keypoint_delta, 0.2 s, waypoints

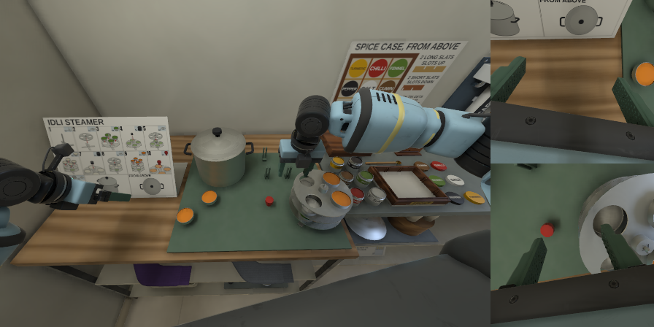R 150 407 370, 0 99 10, 100 0 1, 70. L -390 410 291, 12 86 49, 97 0 -23, 110. Base. Head -12 45. Camera 573, 0 71 71, 100 0 0

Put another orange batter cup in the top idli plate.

R451516496498498507498499507 L500500500 B500500500
